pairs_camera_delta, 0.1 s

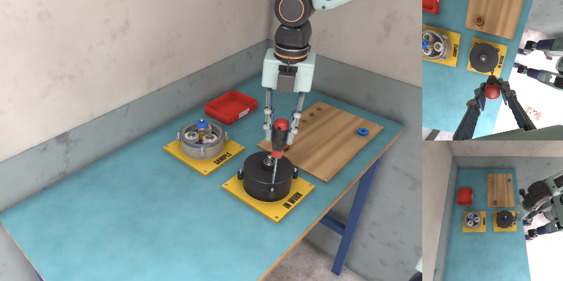R 153 -18 821, 0 80 60, 97 15 -21, 32. Base. Camera 1583, -1 -80 -60

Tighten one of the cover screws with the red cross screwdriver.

position x=+1 y=-1 z=+1 rotation rx=-0.3 ry=-23.2 rz=-17.5 grip=-32
